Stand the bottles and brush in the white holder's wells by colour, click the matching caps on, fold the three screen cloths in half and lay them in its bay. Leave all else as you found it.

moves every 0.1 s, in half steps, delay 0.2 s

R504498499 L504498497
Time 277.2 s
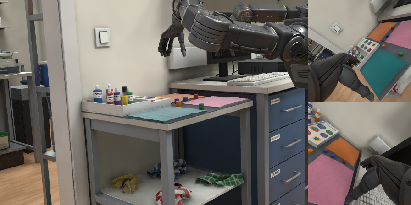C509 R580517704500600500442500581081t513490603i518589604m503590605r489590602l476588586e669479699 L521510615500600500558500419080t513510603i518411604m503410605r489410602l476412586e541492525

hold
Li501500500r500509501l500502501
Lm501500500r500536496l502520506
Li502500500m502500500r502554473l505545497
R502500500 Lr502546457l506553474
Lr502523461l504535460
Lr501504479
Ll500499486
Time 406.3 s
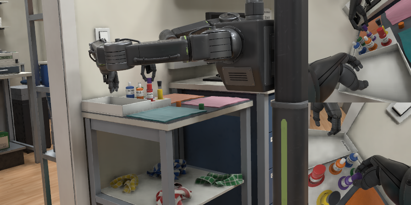C509 R493541704500600500408500538015t512525605i520553605m506552605r492536547l481535543e589484711 L456547667500600500481500402035t513485604i520437605m505437605r492466555l482467550e475508575

hold
hold
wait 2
R502500498500500502500
hold
R502502498503500504500
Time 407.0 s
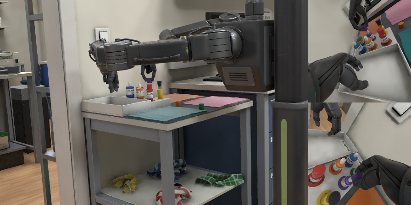C509 R493541704500600500408500538015t512525605i520553605m506552605r492536547l482535543e589484711 L456547667500600500481500402035t513485604i520437605m505437605r492466555l482467550e475508575

R502502498
R502502498501500504500
R502504498e495498497
R502506500500500502500e495498497
R502506500e495498497
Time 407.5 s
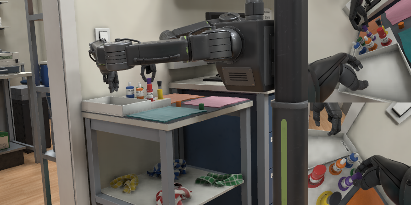C509 R493542703498600500408498538015t512525605i520553605m506552605r492536547l482535543e589484711 L456547667500600500481500402035t513485604i520437605m505437605r492466555l482467550e475508575

R502506500e496504499
R502506500t502509497m499494497
R502506500
R502506500
R502506500
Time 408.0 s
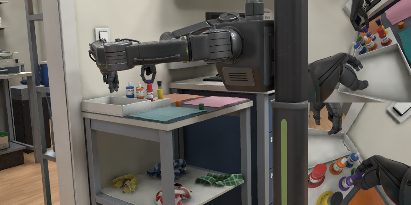C509 R493543703498600501408498538015t513525604i520553605m505552605r492536547l482535543e588484711 L456547667500600500481500402035t513485604i520437605m505437605r492466555l482467550e475508575

R504506499
R504506499t499509498
R504506499
R502506500
R502506500
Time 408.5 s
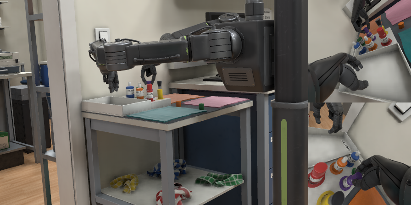C509 R493545703498600501408498538015t513525604i520553605m505552605r492536547l482535543e588484711 L456547667500600500481500402035t513485604i520437605m505437605r492466555l482467550e475508575

R502508500
hold
R502506500
R502506498
R502506500
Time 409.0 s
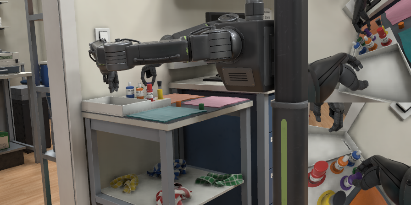C509 R493546703498600501408498538015t513525605i520553605m505552605r492536547l482535543e588485711 L456547667500600500481500402035t513485604i520437605m505437605r492466555l482467550e475508575

R504506499
R502500500t499511497i499496499
R502498500t499512497m500494498
hold
Rt500511497
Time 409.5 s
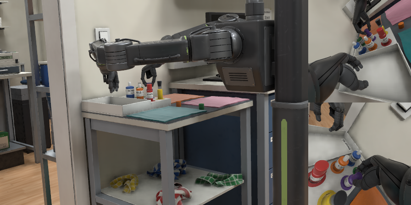C509 R493546703498600501408498538014t512525604i520552605m505552605r492536547l482535543e588485711 L456547667500600500481500402035t513485604i520437605m505437605r492466555l482467550e475508575

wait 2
Rt500509498
R504502499t500514496i499494498m500491496
R504506499t500516495i499493498m500490496
R502508500t501517495
Rt501519493i499492497m500489495
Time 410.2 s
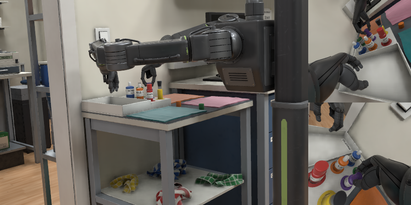C509 R493547703498600501408498538014t512526605i520552605m505552605r492536547l482535543e588485711 L456547667500600500481500402035t513485604i520437605m505437605r492466555l482467550e475508575

R502508500t501521492i498491497m500488495
Rt502523491i498490497m500487494
R502508500
R502510500
hold
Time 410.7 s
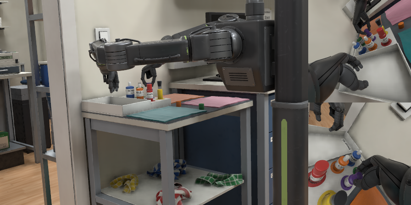C509 R493547703497600501408497538013t512526604i520552605m505552605r492536547l482535543e588486711 L456547667500600500481500402035t513485604i520437605m505437605r492466555l482467550e475508575

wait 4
R502502500t502521492m500488494
Rt501519493i498492497m500489495
R502500500t501518494
R502498500t501517495i499493498m500490496
R502494500t501516495
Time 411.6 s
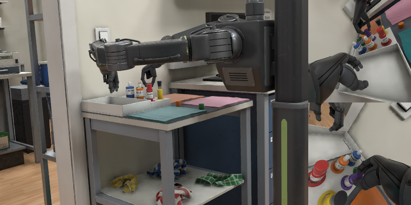C509 R493547703498600501408497538013t512526604i520552605m505552605r492536547l482535543e588486711 L456547667500600500481500402035t513485604i520437605m505437605r492466555l482467550e475508575

R502492500i499494498
R502490500t501513496i498495498m500491496
Rt500510497i498496498m500492496
Ri499496499m500492497
R504496499m500493497
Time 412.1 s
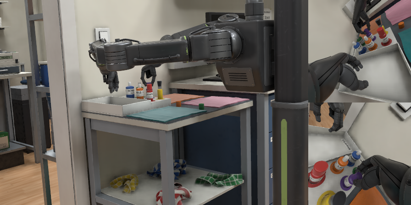C509 R493546703498600501408498538014t512526605i520552605m505552605r492536547l482535543e588485711 L456547667500600500481500402035t513485604i520437605m505437605r492466555l482467550e475508575

Rt501511497
hold
hold
hold
hold
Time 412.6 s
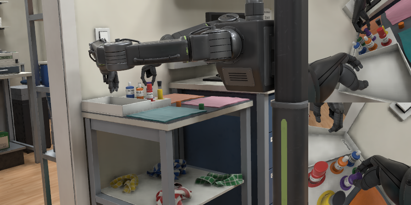C509 R493546703498600501408498538014t512525605i520552605m505552605r492536547l482535543e588485711 L456547667500600500481500402035t513485604i520437605m505437605r492466555l482467550e475508575

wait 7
R502500498
R502502500
R502504500
R502504500t501508498i499497499m500494498
Rt500503499i500499499m500498499
Rt500499500i500501500m500501500
